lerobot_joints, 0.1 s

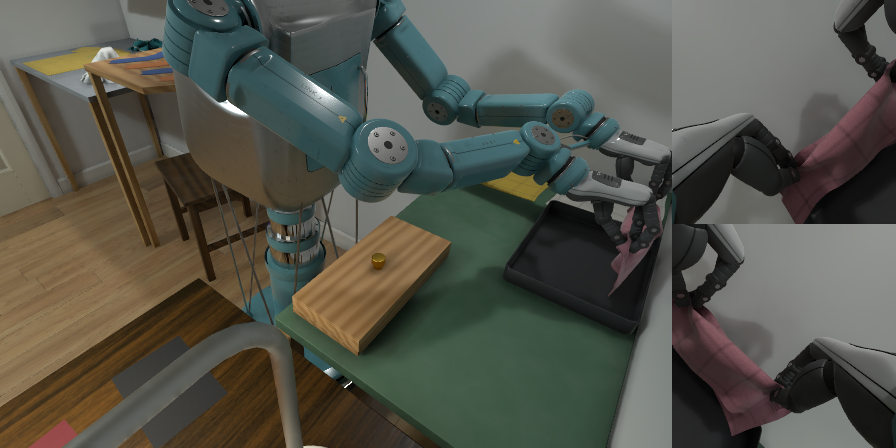R joints 68 -3 -75 58 -9 -62 77, 691 24 140, 50 -7 -86, 87 0 50, 0, tips 15 37 124, 21 48 125, 6 48 124. L joints 45 14 -21 74 14 -39 9, 718 198 139, 49 -7 -87, -86 15 -50, 0, tips 15 -31 124, 21 -43 123, 7 -46 125. Torso joints 291. Base. Camera 554 -647 552, -43 67 -60, 84 54 -1
{"right_j1.pos": 68.1, "right_j2.pos": -2.7, "right_j3.pos": -74.5, "right_j4.pos": 58.1, "right_j5.pos": -9.3, "right_j6.pos": -62.2, "right_j7.pos": 76.9, "right_grip.pos": 0, "right_thumb_x.pos": 14.8, "right_thumb_y.pos": 36.6, "right_thumb_z.pos": 124.5, "right_index_x.pos": 21.4, "right_index_y.pos": 47.5, "right_index_z.pos": 124.7, "right_middle_x.pos": 5.8, "right_middle_y.pos": 47.6, "right_middle_z.pos": 124.4, "left_j1.pos": 44.6, "left_j2.pos": 14.3, "left_j3.pos": -20.6, "left_j4.pos": 74.4, "left_j5.pos": 14.3, "left_j6.pos": -38.9, "left_j7.pos": 9.5, "left_grip.pos": 0, "left_thumb_x.pos": 15.2, "left_thumb_y.pos": -31.0, "left_thumb_z.pos": 123.7, "left_index_x.pos": 20.9, "left_index_y.pos": -43.3, "left_index_z.pos": 123.1, "left_middle_x.pos": 7.4, "left_middle_y.pos": -46.3, "left_middle_z.pos": 124.7, "t1.pos": 291.1, "forward.pos": 0.0, "left.pos": 0.0, "turn_left.pos": 0.0}

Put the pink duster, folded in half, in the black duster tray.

{"right_j1.pos": 69.8, "right_j2.pos": -4.0, "right_j3.pos": -79.2, "right_j4.pos": 52.2, "right_j5.pos": -7.6, "right_j6.pos": -58.4, "right_j7.pos": 81.3, "right_grip.pos": 0, "right_thumb_x.pos": 17.7, "right_thumb_y.pos": 63.9, "right_thumb_z.pos": 112.7, "right_index_x.pos": 18.8, "right_index_y.pos": 31.2, "right_index_z.pos": 116.9, "right_middle_x.pos": 5.1, "right_middle_y.pos": 40.3, "right_middle_z.pos": 121.1, "left_j1.pos": 45.5, "left_j2.pos": 13.2, "left_j3.pos": -21.1, "left_j4.pos": 69.2, "left_j5.pos": 14.4, "left_j6.pos": -34.8, "left_j7.pos": 8.7, "left_grip.pos": 0, "left_thumb_x.pos": 18.1, "left_thumb_y.pos": -54.7, "left_thumb_z.pos": 114.9, "left_index_x.pos": 18.5, "left_index_y.pos": -30.0, "left_index_z.pos": 116.4, "left_middle_x.pos": 5.2, "left_middle_y.pos": -38.6, "left_middle_z.pos": 120.1, "t1.pos": 291.5, "forward.pos": 0.1, "left.pos": 0.0, "turn_left.pos": 0.0}
